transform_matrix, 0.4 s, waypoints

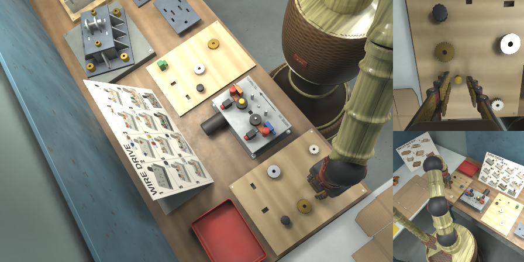R 529 338 31, 0 0 -100, -18 -98 0, 36. Camera 776 287 1007, -11 -33 -94, -72 68 -15
matrix: 0.984 -0.176 -0.002 0.529 -0.176 -0.984 0.002 0.338 -0.003 -0.002 -1.000 0.031; gripper: 0.036

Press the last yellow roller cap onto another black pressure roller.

matrix: 0.986 -0.168 0.001 0.529 -0.168 -0.986 0.005 0.338 0.000 -0.005 -1.000 0.021
